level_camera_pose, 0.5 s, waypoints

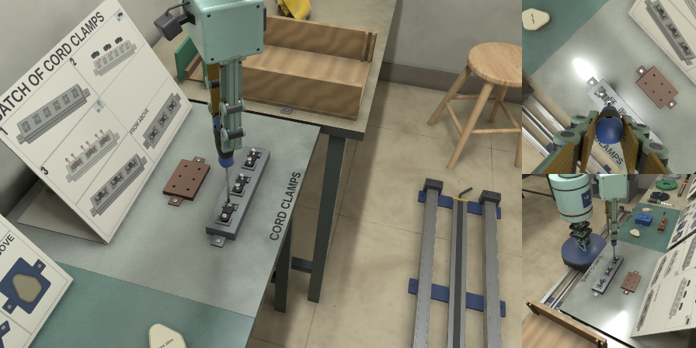R -54 510 601, 0 100 0, -37 0 93, 32. Camera 726, 0 71 70, 100 0 0
R486628400500600500463500593032

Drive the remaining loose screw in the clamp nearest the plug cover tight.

R486629400500600500414500552000
